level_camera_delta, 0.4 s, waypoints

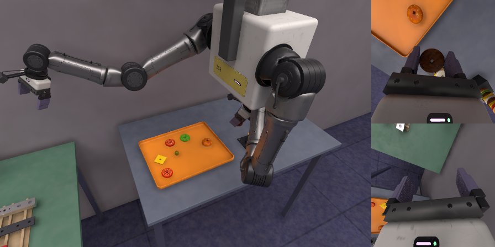R -583 456 695, -44 89 -11, -79 -33 51, 94. L 250 672 834, -40 88 25, 52 0 85, 54. Base. Camera 846, 0 64 77, 100 0 0

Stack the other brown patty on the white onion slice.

R500500500 L606502509500497500490 B500500500
